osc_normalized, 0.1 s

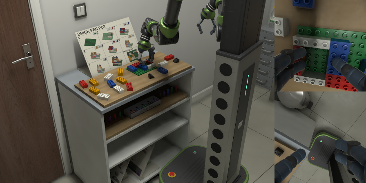R 285 -396 204, 0 0 -100, -87 -50 0, 46, tips 0 -32 145, 12 31 147, -12 31 147. L 496 -43 64, -2 -14 -99, 16 98 -14, 41, tips 0 27 145, 12 -31 147, -12 -31 147. Base. Camera -683 1331 930, 58 -63 -51, -75 -66 -3

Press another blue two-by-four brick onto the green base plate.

[0.003, -0.001, -0.002, 0.000, 0.000, 0.000, 0.27, 0.000, 0.000, 0.000, 0.000, 0.000, 0.000, 0.000, 0.000, 0.000, 0.002, -0.004, 0.030, 0.000, 0.000, 0.000, 0.16, 0.000, 0.000, 0.000, 0.000, 0.000, 0.000, 0.000, 0.000, 0.000, 0.000, 0.000, -0.001]
